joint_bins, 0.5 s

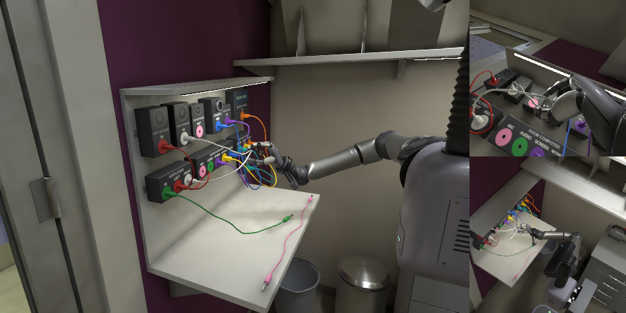R joints 59 81 98 100 -113 61 16, 533 -257 273, 82 57 0, 0 0 100, 14, tips 13 20 104, 13 58 105, 6 37 61, -9 34 55. Torso joints 802. Base. Camera 192 539 534, 43 -85 -30, -90 -44 -4

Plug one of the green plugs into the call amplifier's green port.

110 126 150 127 124 124 130 36 127 127 129 128 130 129 128 128 129 128 128 129 127 128 128 128
